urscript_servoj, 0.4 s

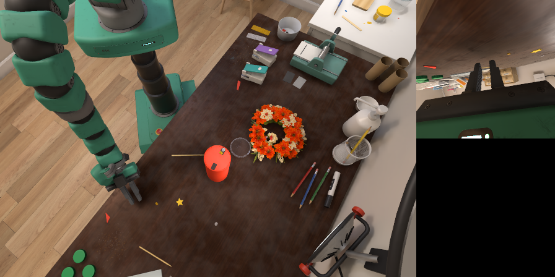R joints 21 21 -8 28 -28 -18 10, 682 -66 31, 76 21 -61, -27 96 1, 17. Torso joints 359. Camera 815 201 832, -36 3 -93, 18 98 -4
servoj([0.3734, 0.3681, -0.1464, 0.4961, -0.4819, -0.3108, 0.1732])
rq_move(216)
set_torso([0.359])

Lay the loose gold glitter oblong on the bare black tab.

servoj([0.3995, 0.3770, -0.1873, 0.4555, -0.7313, -0.2943, 0.2971])
